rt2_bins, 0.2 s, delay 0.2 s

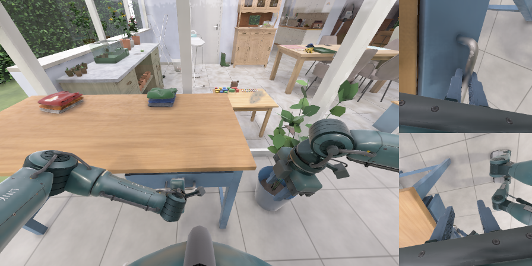R 343 -218 912, 5 17 -98, -100 -3 -6, 42. L 450 80 732, 69 2 -72, -72 -3 -69, 13. Base. Head 0 39. Camera 114 0 1306, 78 0 -63, 0 -100 0

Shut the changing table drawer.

0 128 128 128 128 128 128 158 132 128 128 128 128 128 255 128 128 128 128 128
